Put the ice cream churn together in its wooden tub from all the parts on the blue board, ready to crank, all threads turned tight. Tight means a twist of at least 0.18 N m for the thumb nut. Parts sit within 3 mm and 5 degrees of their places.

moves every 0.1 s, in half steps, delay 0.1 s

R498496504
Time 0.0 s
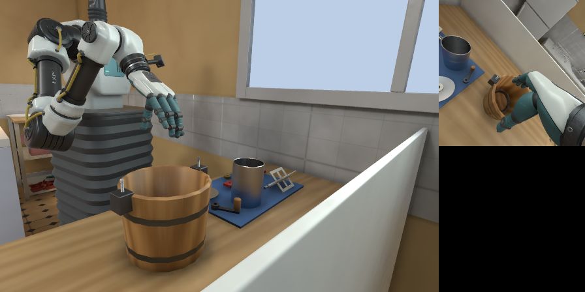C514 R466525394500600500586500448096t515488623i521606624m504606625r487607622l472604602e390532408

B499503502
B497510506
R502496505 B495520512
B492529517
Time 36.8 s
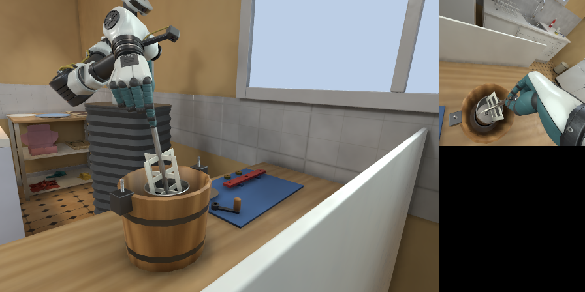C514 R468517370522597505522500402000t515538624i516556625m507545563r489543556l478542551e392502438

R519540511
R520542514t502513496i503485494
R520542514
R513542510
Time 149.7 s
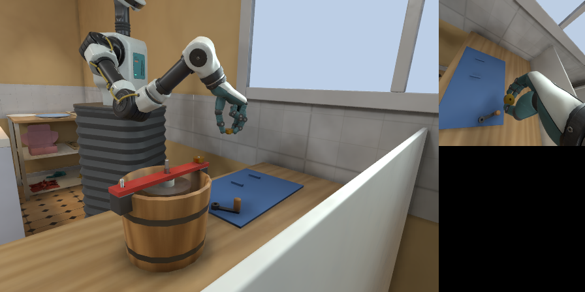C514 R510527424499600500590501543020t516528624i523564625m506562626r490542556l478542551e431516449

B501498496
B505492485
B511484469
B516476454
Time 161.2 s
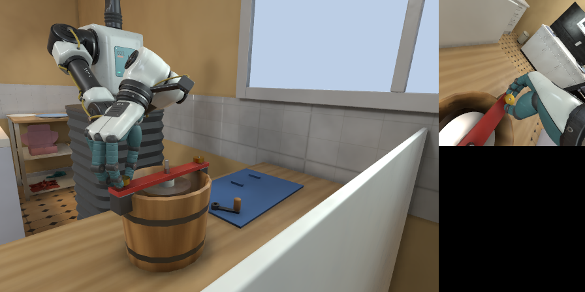C514 R458540351501600500459500409020t514529625i524563626m506563625r490541557l479540552e420522431

R499498502502574501500r500501499l500501499
R501498503500564500500
R498498504500542500500
hold
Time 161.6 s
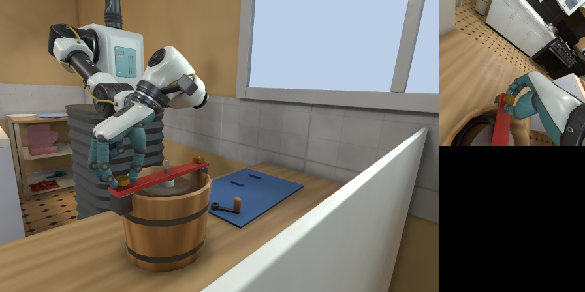C514 R458540351500600500418500443020t514528625i524563626m506563625r490542556l478541551e427508425

hold
hold
R498496504500474500500t502508498i499496499m500496499
R499496502500446500500t499500500i500499500m500499500
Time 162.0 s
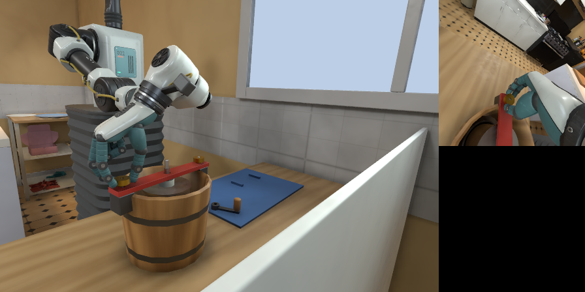C514 R458540351500600500415500448020t514528625i524563626m506563625r490542556l478542551e428508425

R500494504498424499500t499498500i500502500m500502500
R500494504498410499500t499496500i500504500m500505500
R500494504500400500500t500496500i500507500m500506500r500499502l500499501
R501494503500390500500i500505499m500505499r500497503l501497503
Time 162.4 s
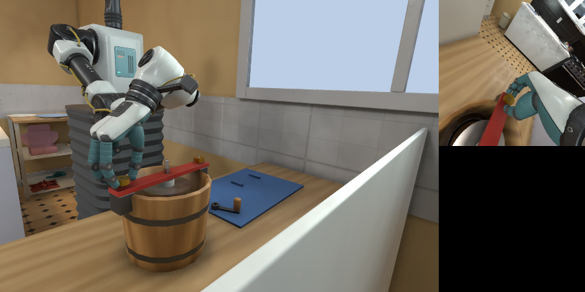C514 R458540351500600500447500415025t514525625i524566626m506566626r490542556l478542551e422519430

R501494503500384500500t501500500i500502500m500502500r500499506l501498505
R499494502500382500500r500499504
R499494502500380500500r500500503l500500502
R501496503500380500500r500500502l500500502
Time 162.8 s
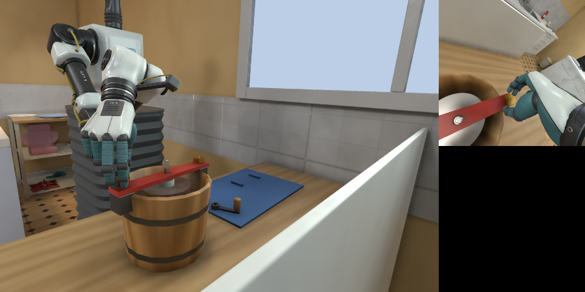C514 R458539351499600500532501405032t515524625i524570626m507570626r490540562l479539556e406530428

R501496503501380498500r500500502
R501496503501380498500r500500502l500500502
R498496504501382498500r500500502
R498498504503386499500r500500502l500500502
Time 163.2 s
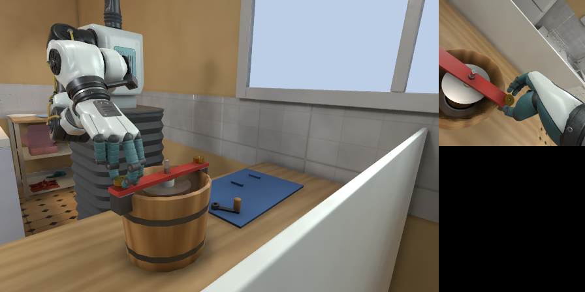C514 R458540351499600499587501451031t515524625i524570626m507570626r490540564l478539557e395528418

R499498502503394499500
R501496503503404499500
R501498503501420498500
R498498504501436498500l501500500
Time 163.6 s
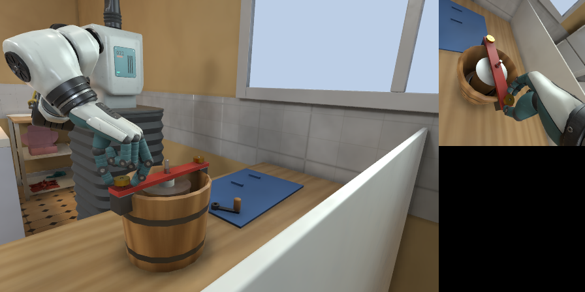C514 R459540351499600500597501524031t515524625i524570626m507570626r490540566l478539559e397516407

R498498505500462500500
R498496504500484500500
R498496504
hold
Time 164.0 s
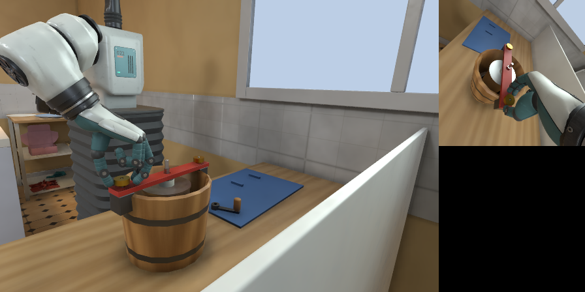C514 R459540351500600500585500552031t515524625i524570626m507570626r490540566l479539559e402507404

hold
hold
R501496503500504500500t500507500i500493500m500494500
R500496504500508500500
R498496504500518500500t500504500i499493500m500494500
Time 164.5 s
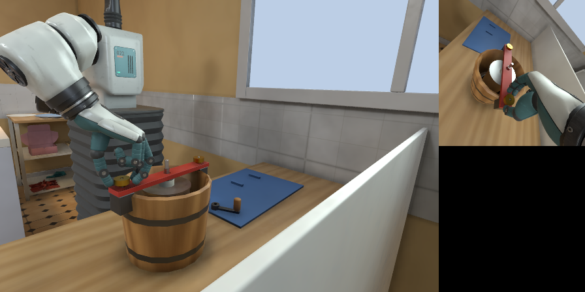C514 R459540351500600500586500551028t515525625i524568626m507569626r490540566l479539559e402507404

R500496504500528500500t500501499i499498499m500494499
R500496504499548502500t501507498i499496499m500498499
R499496502499568502500t502514497i499495498m500496498r500500498l500500499
R499496502498586499500t502519495i499493498m499494497r500500497l500500497
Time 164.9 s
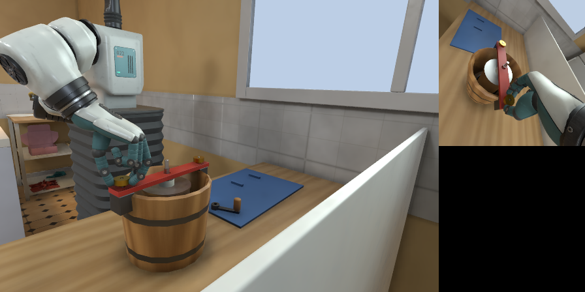C514 R459540351499600500594500533023t514526625i524563626m507564626r490540566l479539559e398513406

R499496502498596499500i499492498m499493497l501500497
R500496504500602500500r500500497
R501496503500608500500r500500497l501501498
R501496503500610500500i498491497l500500498
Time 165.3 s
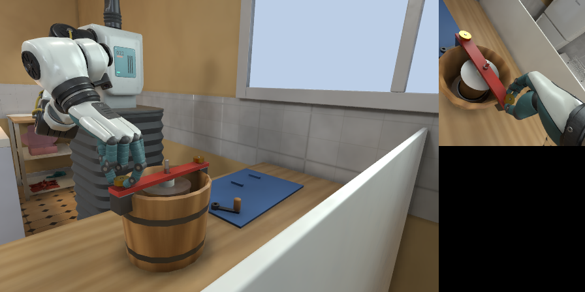C514 R458540351500600500592501461020t514529624i524564626m506564625r490540562l479539556e395528418

R501494503497608501500r500500497l500500498
R501496503499610502500l500500498
R501496503499610502500r500501497l500501498
R501494503499610502500
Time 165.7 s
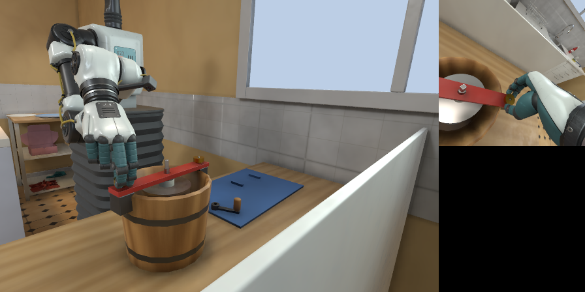C514 R458540351500600500549500413020t514529625i524563626m506564625r491540559l479539554e404531427

R499494502499608502500
R499496502499606502500t504516496r499501499l500501499
R499496502499602502500
R498496504499594502500
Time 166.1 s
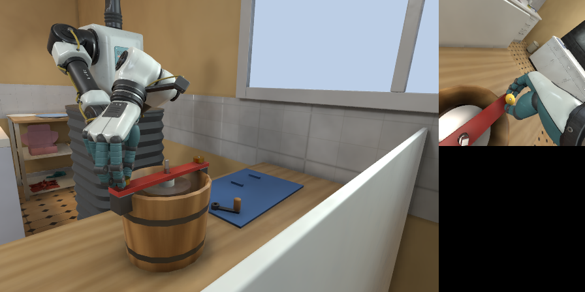C514 R458540351501600500475500403020t514529625i524563625m506564625r490541557l479541552e417525432

R498496504499584502500r500501499l500501499
R498498504500576500500
R499498502500564500500
R498498504500540500500
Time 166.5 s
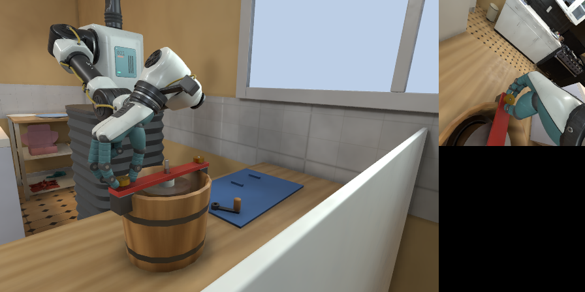C514 R458540351500600500424500435020t514528625i524563625m506563625r490542556l478542551e426512427

hold
hold
hold
R499496502500474500500t501508498i499496499m500497499
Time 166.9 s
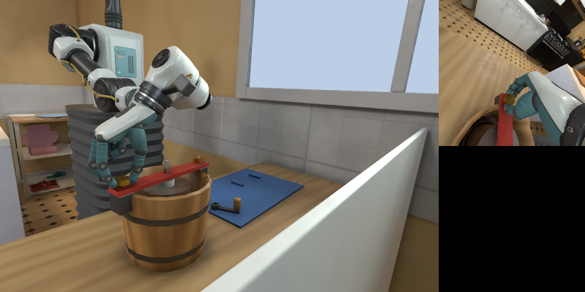C514 R458540351500600500414500449020t514528625i524563625m506563625r490542556l478542551e428506424

R499496502500446500500t499500500i500499500m500500501
R498494504500424500500t500498500i500502500m500502500
R498494504500412500500t500496500i500504500m500504500
R500494504500400500500t500496499i500506499m500506499r500499502l500499501
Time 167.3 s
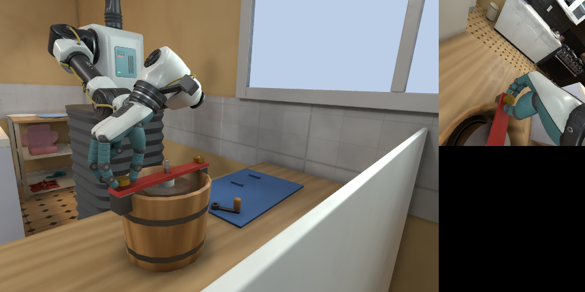C514 R458540351500600500440500420024t515526625i524565626m506565625r490542556l478542551e422519430

R501494503500390500500r500497503l501498505
R501494503500384500500t500499500i500502500m500502500r500499506l500499503
R501494503500380500500t501501500r500500504l501499505
R501496503500382500500r500500503l500499504
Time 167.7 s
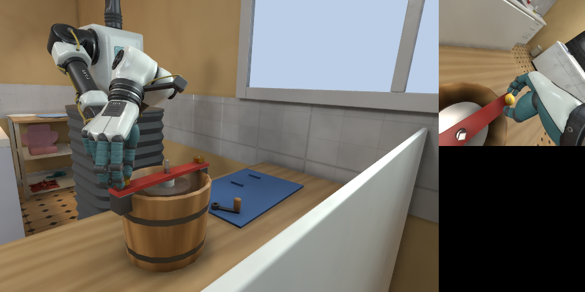C514 R458540351500600501502501400032t514523624i524570625m506570625r490540560l478540554e413527431

R501496503500380500500r500500502
R500496504501380498500r500500502l500499502
R500496504501380498500r500500502
R498496504503382499500r500500502l501500501
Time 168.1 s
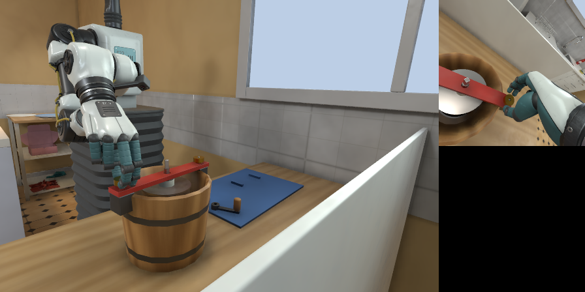C514 R458540351499600500575501434031t515524624i524570625m506570625r490540563l478539558e398530422

R499496502503386499500r500500502
R499496502503396499500m501500500
R501498503503406499500
R498498504501420498500
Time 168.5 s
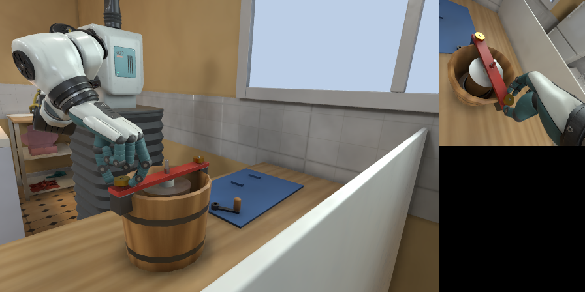C514 R458540351499600499600501508031t515524624i524569625m506570625r490540566l479539559e395519409

R498498504501434498500
R498498504501460498500
R498496504500484500500
hold
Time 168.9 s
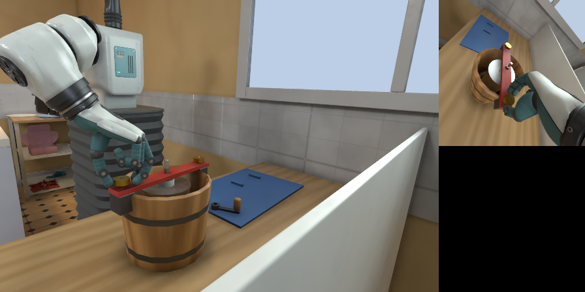C514 R459541351500600500586500552031t515524624i524569625m507570625r490540566l479539559e402507404

hold
hold
R500496504500504500500t500505500i500495500m500495500
R501496503500508500500
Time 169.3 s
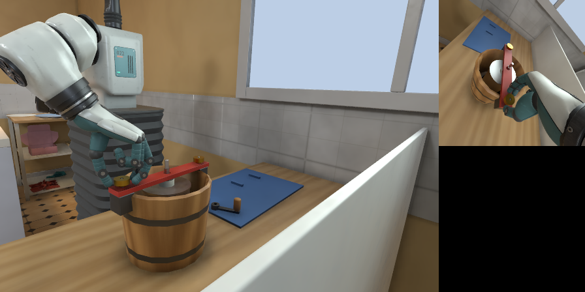C514 R458540351500600500585500552031t515524624i524569625m507570625r490540566l479539559e402507404

R501496503500518500500i500495500m500495500
R500496504500530500500t500499500i500495500m500495500
R500496504500548500500i500499500m500495500
R498496504499566502500t501505499i500499499m499499499
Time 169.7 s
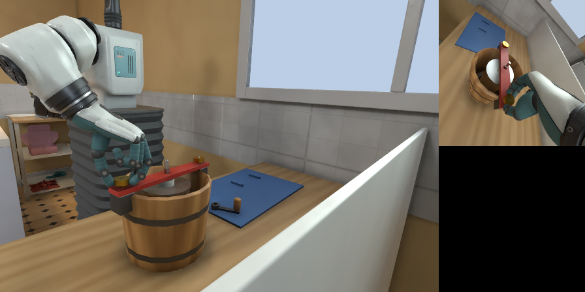C514 R459540351500600500591500541024t515526625i524564626m507564626r490540566l479539559e400511405

R498496504499584502500t501512498i499497499m499498498r500500498l500500499
R498496504500596500500t502516496i499494498m499495497r500500497l500500497
R501496503498604499500i499493498m500493497
R501496503498608499500t502514496i499492498m500492497r500500497l501500497
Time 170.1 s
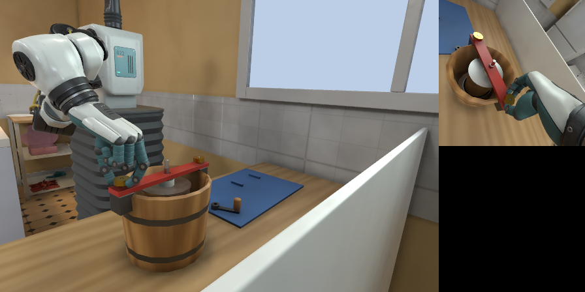C514 R458540351499600500598501478020t515529624i524564625m506564625r490540564l479539557e393526415

R501494503498608499500r500500497
R501494503500610500500l501501498
R501496503499608502500r500500497l500500498
R501496503499610502500
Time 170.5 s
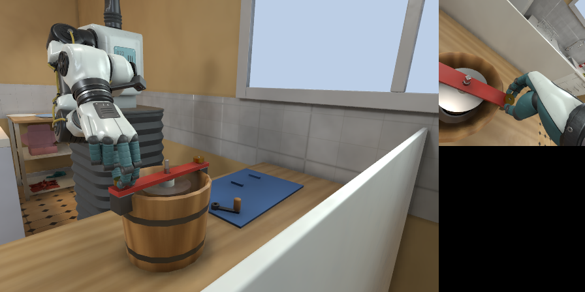C514 R458540351500600500564500423020t515528624i524563625m506563625r490540561l479539555e400531424

R501494503499608502500r500501497l500500498
R501494503499610502500
R501496503499606502500
R500496504499604502500r499501499l500501499
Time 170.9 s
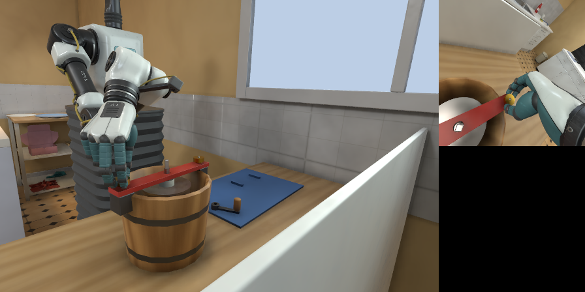C514 R458540351501600500493500400020t515528624i524563625m506563625r490541558l479540553e414527432

R498496504501594503500
R499496502501584503500
R501496503500574500500r500501499l500501499
R500498504500564500500
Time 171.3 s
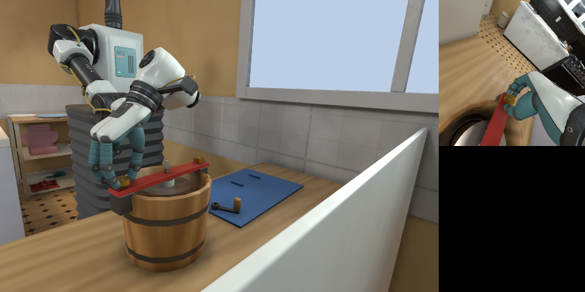C514 R458540351500600500433500425020t514528624i524563625m506563625r490541557l478541552e424515428

R498498504500540500500
hold
hold
R498498504500500500500
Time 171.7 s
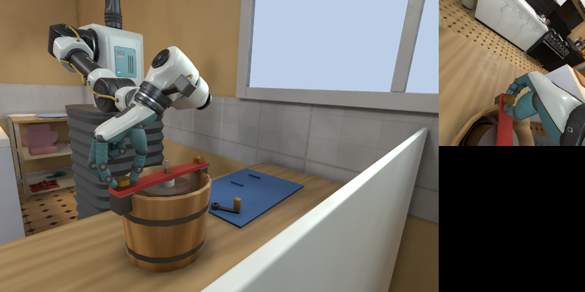C514 R458541351500600500414500449020t514528624i524563625m506563625r490542556l478542551e428506424

hold
R501496503500486500500t502507499i499496499m500497499
R501496503500462500500t499500500i500500501m500500501
R500496504500436500500t500498500i500502500m500502500
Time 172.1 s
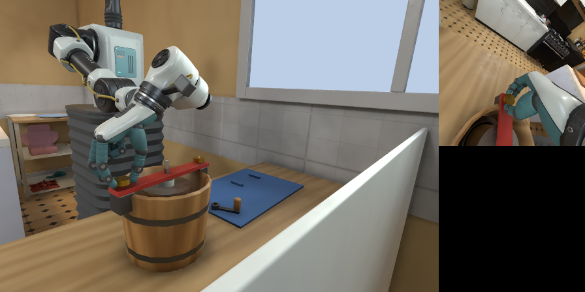C514 R458540351500600500417500444021t515528624i524563626m506564625r490542556l478542551e427510426

R498494504500418500500t499496500i500504500m500504500
R498494504500404500500i500504499m500504499
R499494502500394500500t500498500
R501494503500386500500i500503500m500502500r500498503l501498502
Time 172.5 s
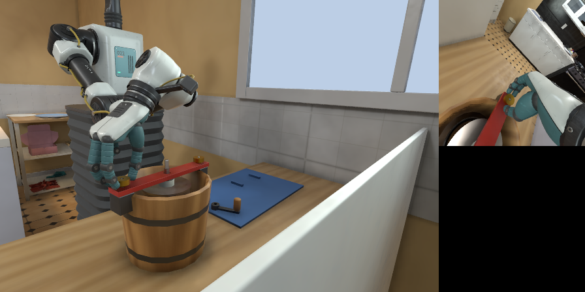C514 R458540351500600500454500411028t514524624i524567626m506567625r490542556l478542551e421521431

R501494503500384500500t501500500r500498506l501498505
R501494503500382500500r500500505l500499504
R501496503500382500500r500500503l500499503
R501496503501380498500r500500502l500500502
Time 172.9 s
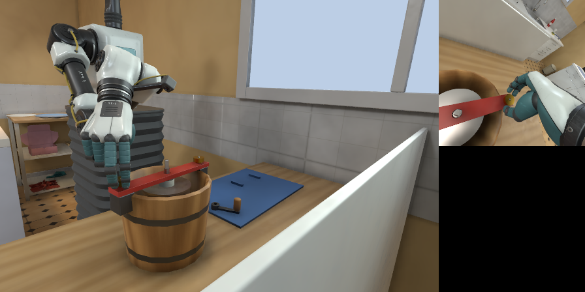C514 R458540351499600500532501405031t515524624i524570626m506569625r490540561l479540555e408530429

R498496504501380498500r500500502
R498496504501380498500r500500502l500500502
R498496504503384499500r500500502
R501496503503390499500r500500502l500500502
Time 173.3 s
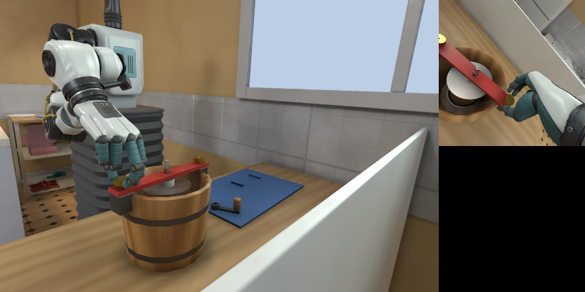C514 R458540351499600499592501461031t515524624i524570626m506569625r490541563l478539557e394527416

R501498503503400499500r500500502l501500502
R501498503503412499500
R497498503501426498500
R498496504501446498500
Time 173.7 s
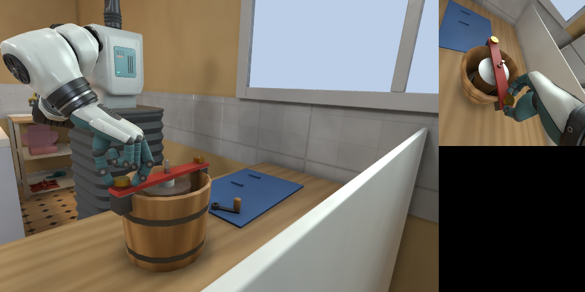C514 R459540351499600500593500536031t515524624i524570626m506569625r490541566l479539560e400511405

R498496504500474500500
R498496504
hold
R498498504500500500500
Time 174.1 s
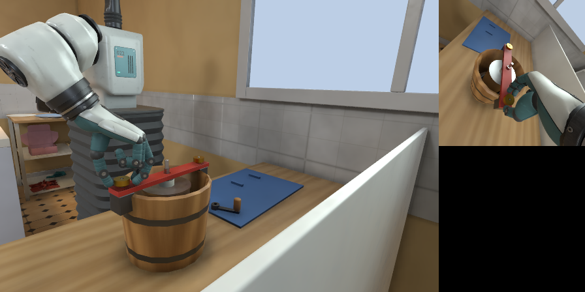C514 R459541351500600500586500552031t515524624i524570626m506569625r490541566l479539560e402507404

hold
hold
R500496504500504500500t500505500i499494500m500495500
R500494504498508499500
